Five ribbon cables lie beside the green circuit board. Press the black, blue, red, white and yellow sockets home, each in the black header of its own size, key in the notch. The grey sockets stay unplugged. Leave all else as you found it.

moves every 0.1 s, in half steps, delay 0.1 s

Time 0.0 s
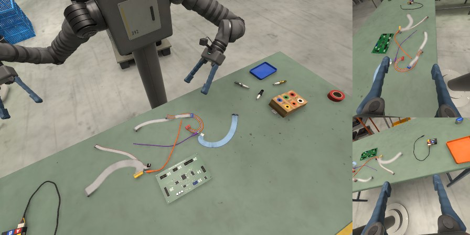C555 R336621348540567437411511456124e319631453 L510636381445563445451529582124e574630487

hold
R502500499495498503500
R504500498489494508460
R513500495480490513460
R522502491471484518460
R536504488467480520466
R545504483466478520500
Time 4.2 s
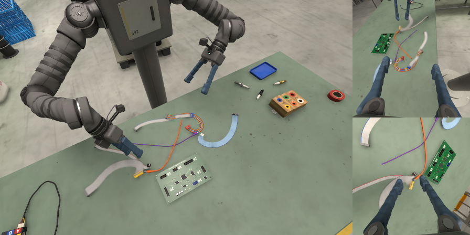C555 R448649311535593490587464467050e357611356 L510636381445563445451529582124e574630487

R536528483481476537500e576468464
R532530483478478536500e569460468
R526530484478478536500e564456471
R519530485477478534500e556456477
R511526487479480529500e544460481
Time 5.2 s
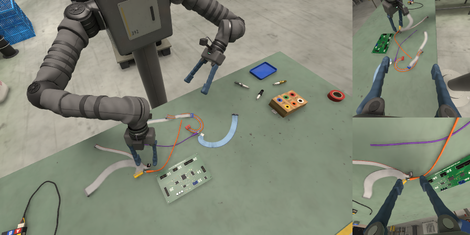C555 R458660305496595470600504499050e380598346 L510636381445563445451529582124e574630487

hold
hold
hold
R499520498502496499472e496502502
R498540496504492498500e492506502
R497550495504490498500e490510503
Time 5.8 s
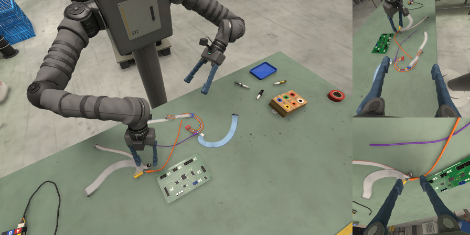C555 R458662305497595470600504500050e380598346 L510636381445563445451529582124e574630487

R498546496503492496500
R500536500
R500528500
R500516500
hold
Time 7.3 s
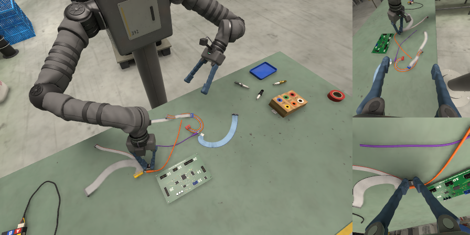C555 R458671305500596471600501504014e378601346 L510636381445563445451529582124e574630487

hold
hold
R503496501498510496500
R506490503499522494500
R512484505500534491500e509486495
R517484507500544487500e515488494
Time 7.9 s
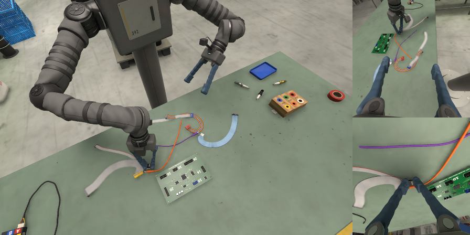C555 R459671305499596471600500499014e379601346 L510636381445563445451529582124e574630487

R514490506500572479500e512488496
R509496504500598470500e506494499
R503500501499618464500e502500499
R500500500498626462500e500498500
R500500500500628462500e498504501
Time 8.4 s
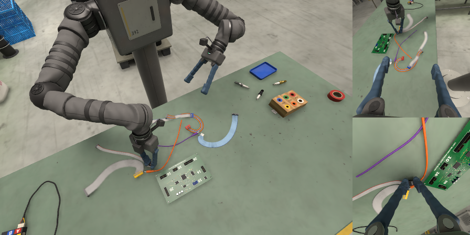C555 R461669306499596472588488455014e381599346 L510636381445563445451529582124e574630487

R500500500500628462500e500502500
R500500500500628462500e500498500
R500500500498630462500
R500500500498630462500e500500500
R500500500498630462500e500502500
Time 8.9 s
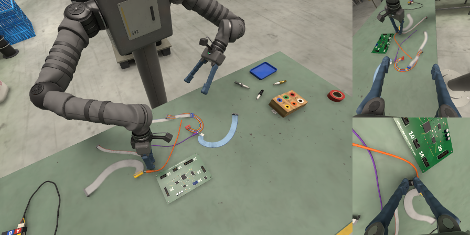C555 R461668306499596472500472404014e381599346 L510636381445563445451529582124e574630487

R500500500498630462500e500496500
R500500500498630462500e500498500
R500500500498628462500e500500500
R500500500498628462500e500500500
R500500500500628462500e498500501
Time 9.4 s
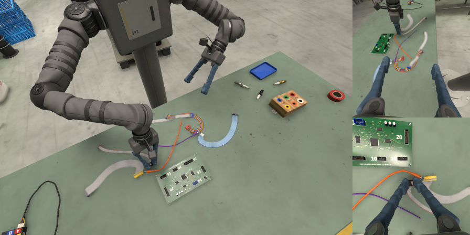C555 R461669306499596472422481440014e381600346 L510636381445563445451529582124e574630487

R501500502501624463500e502498499
R505500504512598476500e514492497
R512500510525566487500e528492494
R518502513537540494500
R521506514538528496500
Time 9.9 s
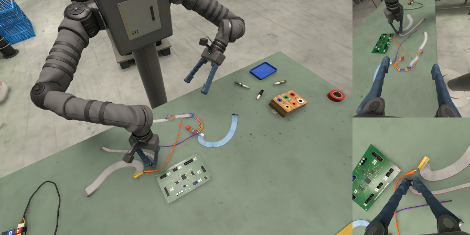C555 R461669306499597475402504521014e383599345 L510636381445563445451529582124e574630487

R517510511534522496500
R512512510526518498517
R506510506517510498500
R504504503
hold
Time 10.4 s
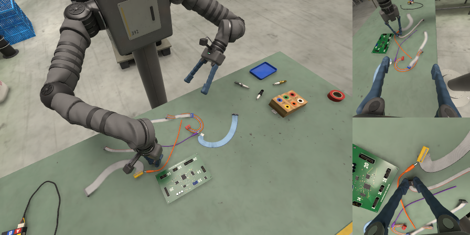C555 R465670308499600500408499540014e391600345 L510636381445563445451529582124e574630487

hold
hold
R500498500
R500486500
R500472500500500500527
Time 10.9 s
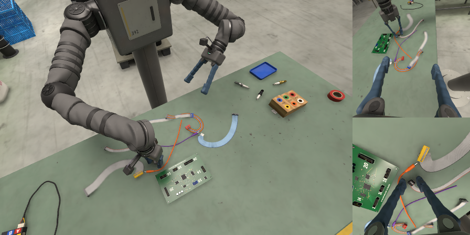C555 R465671309500600502409499541031e391600345 L510636381445563445451529582124e574630487

R500458500
R500452500
R500464500
hold
hold
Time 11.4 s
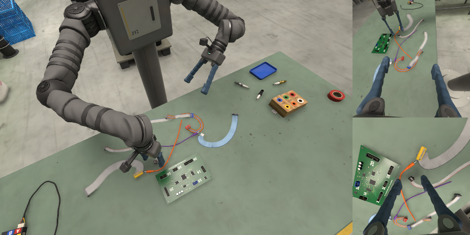C555 R465664309500600502409499541058e390596344 L510636381445563445451529582124e574630487

R500498500
hold
hold
hold
R500494500496492497500
R501488497494484492488
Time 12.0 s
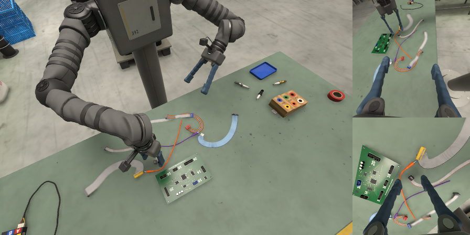C555 R465662309500600502409499541058e390595344 L510636381445563445451529582124e574630487

R499482498491474487500
R499480498489468483500
R497482499485462481500
R496486497485460481500
R496488497485460481500
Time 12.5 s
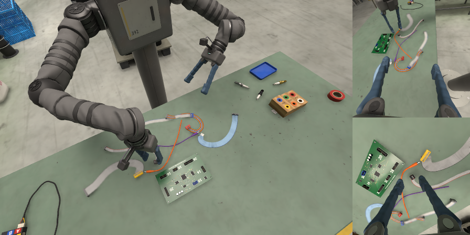C555 R465659308507600497404508526046e383595345 L510636381445563445451529582124e574630487

R498490496485462481500
R496492497484462479500
R496494497484462479500
R495496498484462479500
R497498499483460482500
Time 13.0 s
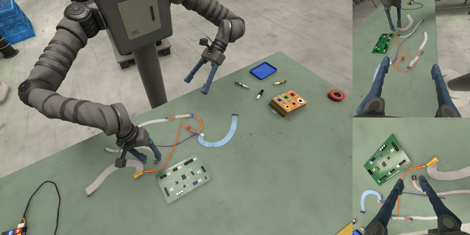C555 R464657308525596489403524493046e371598347 L510636381445563445451529582124e574630487

R496498500483462482500
R495498498483462482500
R495500498483462480500
R496500497483462480500
R495504498483462480500
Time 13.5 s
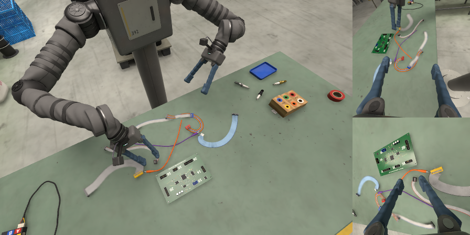C555 R463656307540591487412533466046e361600351 L510636381445563445451529582124e574630487

R495502498483462480500
R495504498481462481500
R495502498481462481500
R496504500481462481500
R495504498481464481500
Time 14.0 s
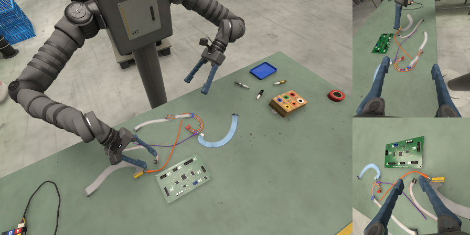C555 R462657307557582489433538436046e353603355 L510636381445563445451529582124e574630487

R494506501481464481500
R494506501478464480500
R493506499478464480500
R496506500478464480500
R496506500478464480500
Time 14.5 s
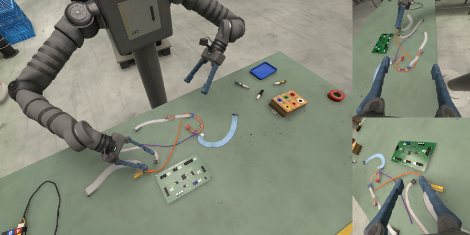C555 R461658307568573494456535417046e348605359 L510636381445563445451529582124e574630487

R496506502478464480500
R496508502478464480500
R498506501478464480500
R496508502478464480500
R496508502476464481500
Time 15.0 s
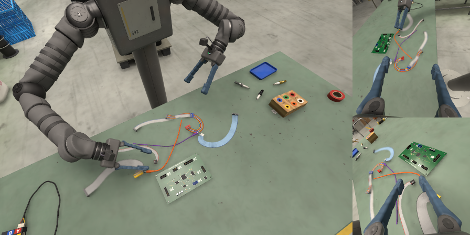C555 R460659307579561504487523404046e347610361 L510636381445563445451529582124e574630487

R497508504476464481500
R499508503476466481500
R501506502479470482500
R501506502484476486500
R501506502489484492500
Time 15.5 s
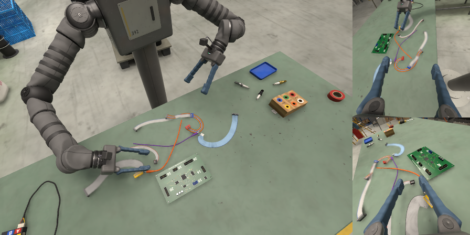C555 R460661308585551516514506401046e351615361 L510636381445563445451529582124e574630487

hold
hold
R500500500500500500500
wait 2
R517510502502500499479
R532520506
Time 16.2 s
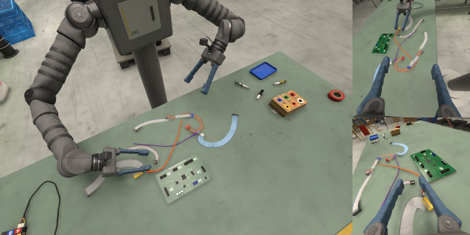C555 R460661308585548519521501402046e353617360 L510636381445563445451529582124e574630487

R540528508
R531530508
R518528504
R508526503
R502516499
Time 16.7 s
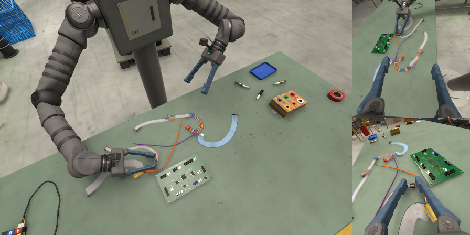C555 R466666309586548520522502402025e358620360 L510636381445563445451529582124e574630487

hold
hold
R500500500500500500487
hold
hold
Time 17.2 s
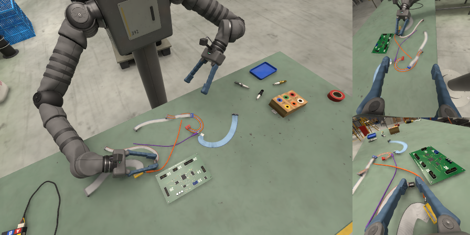C555 R466668309586548520521502402023e358621360 L510636381445563445451529582124e574630487

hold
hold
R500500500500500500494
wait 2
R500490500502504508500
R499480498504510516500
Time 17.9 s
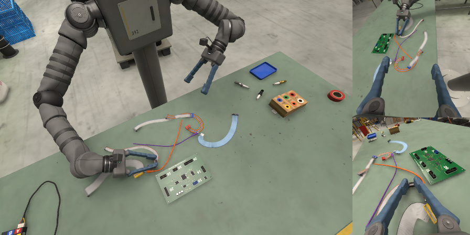C555 R466668309586548520521502402016e358621360 L510636381445563445451529582124e574630487

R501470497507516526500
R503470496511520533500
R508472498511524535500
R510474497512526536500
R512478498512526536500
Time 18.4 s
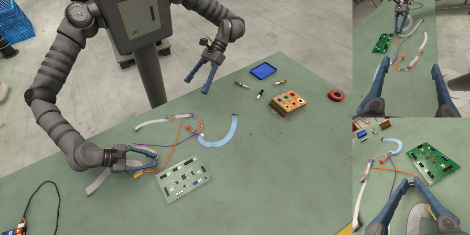C555 R467663309578561514509510401017e356613357 L510636381445563445451529582124e574630487

R514482497514528535500
R516486496513528534500
R519488497513528534500
R519490497513528534500
R519492497513530534500
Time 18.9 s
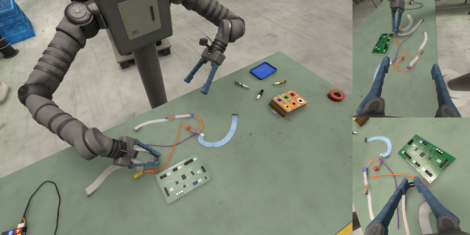C555 R469660308564577507488518402016e361605352 L510636381445563445451529582124e574630487

R520494496515530533500
R521496498514532531500
R523498497512532532500
R523500497511532530500
R523500497511532530500
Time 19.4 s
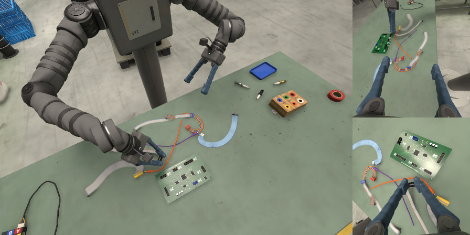C555 R474659308543590504460523411016e373600347 L510636381445563445451529582124e574630487

R523502497511534530500
R523502497510534531500
R523506497507534530500
R524508494507534530500
R523510492506534528500
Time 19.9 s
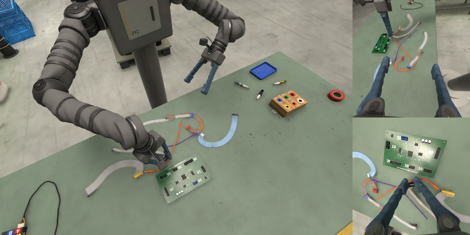C555 R478659307525597503437519425016e390594344 L510636381445563445451529582124e574630487

R521512493504536529500
R519514492502534529500
R516516492501532527500
R513514491500526522500
R506512494499518516500
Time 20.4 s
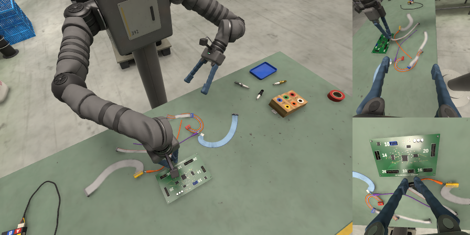C555 R483662305503600503416505446016e409591345 L510636381445563445451529582124e574630487

hold
hold
hold
hold
hold
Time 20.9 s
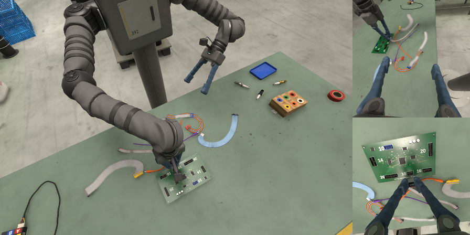C555 R484663304497600503412499453016e415590346 L510636381445563445451529582124e574630487

hold
R508502489503498501500
R513504477504498503500
R520506469505498504500
R519506467503498505500
R518506470502496504500
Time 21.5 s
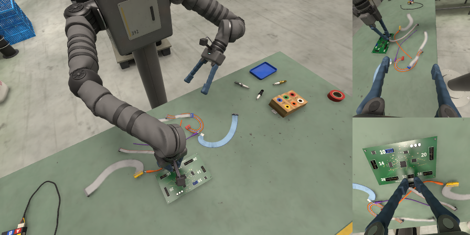C555 R485664302496600505412499452016e422590348 L510636381445563445451529582124e574630487

R514506475
R506506486
R501506497
R497506504500500500500
R496506509
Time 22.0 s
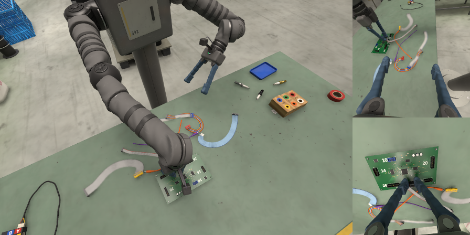C555 R488665297494600507413498450016e435591353 L510636381445563445451529582124e574630487

R496508509
R495510507
R495510507
R496508509
R496508509
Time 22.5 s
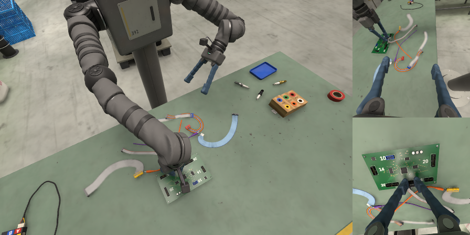C555 R487667299494600507413498450016e431591351 L510636381445563445451529582124e574630487

hold
hold
hold
hold
R502506499
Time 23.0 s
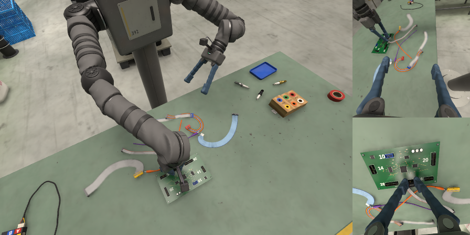C555 R487667300494600507413498450016e429592350 L510636381445563445451529582124e574630487

R503508496
R506510494
R505510493
hold
R503508496
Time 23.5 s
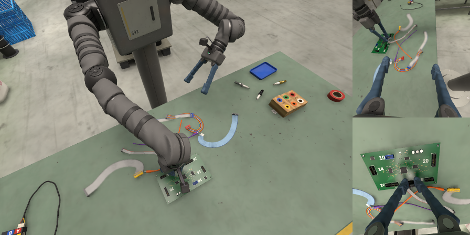C555 R487667299494600507413498450016e432592352 L510636381445563445451529582124e574630487

hold
hold
R502506499
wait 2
R500502500
R500500500500500500510
